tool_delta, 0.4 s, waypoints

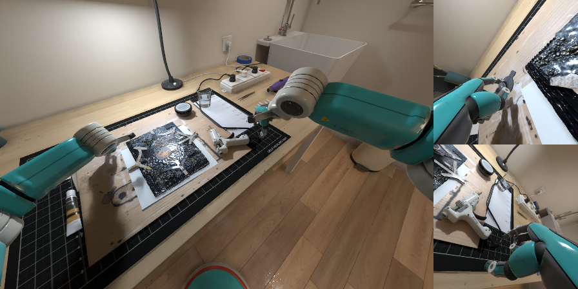R 114 260 297, 1 100 0, -17 0 99, 26, tips 10 6 82, 10 56 83, 4 29 49, -6 27 44, -14 26 39. L -334 369 292, -6 100 4, 78 8 -62, 0, tips 21 -52 63, 19 -71 80, 3 -26 42, -6 -25 38, -15 -25 36. Camera 382, 0 74 68, 100 0 0

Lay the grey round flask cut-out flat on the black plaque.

R500500500500500500499t500500500i500500500m500500500r499500500l500500500 L515471464497499486500t500499500i501500500m500500500r500500500l500500500
